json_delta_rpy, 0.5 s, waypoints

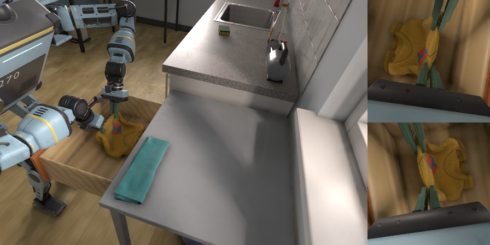R 431 8 728, 9 42 -90, 100 -1 10, 7. L 431 116 728, 8 -43 -90, -100 0 -9, 8. Base. Camera 931 -570 1437, -17 72 -67, 95 30 8

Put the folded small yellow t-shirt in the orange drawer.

{"right": {"position": {"x": -18.1, "y": 0.1, "z": -20.8}, "rotation": {"roll": 0.0, "pitch": 2.9, "yaw": 0.0}, "grip": 0.06}, "left": {"position": {"x": -17.9, "y": 0.0, "z": -19.4}, "rotation": {"roll": 0.0, "pitch": 2.9, "yaw": 0.0}}}
